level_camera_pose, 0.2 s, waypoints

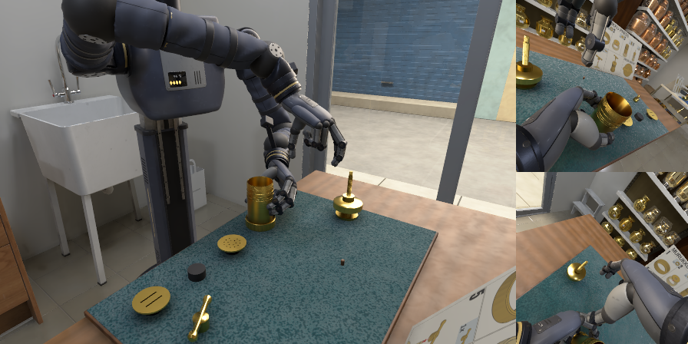R 117 245 674, 0 100 -1, 91 0 -42, 80, tips 15 -1 124, 24 94 126, 6 95 125, -10 40 66, -21 39 60. L 3 349 658, -61 41 -68, -74 0 67, 51, tips 15 -14 124, 24 -80 126, 6 -80 125, -10 -40 60, -21 -40 55. Camera 1214, 0 39 92, 100 1 0
R529561419500600499591500458080t500500500i500500500m500500500r500500500l500500500 L501587414439541432426500567051t500500500i500500500m500500500r500500500l500500500

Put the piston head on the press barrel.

R540563420501600500599499488081t499500500i501501500l501500499 L501587415438541433426500568037t502470494i499517498m500515497r500499497l500499498
